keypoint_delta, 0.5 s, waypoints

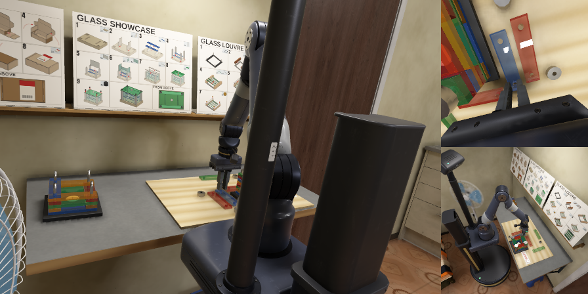R 64 424 1037, 0 100 1, -85 0 -53, 13. Base. Camera 463, 3 26 97, 99 -14 0

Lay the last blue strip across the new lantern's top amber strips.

R500509499 B500500499
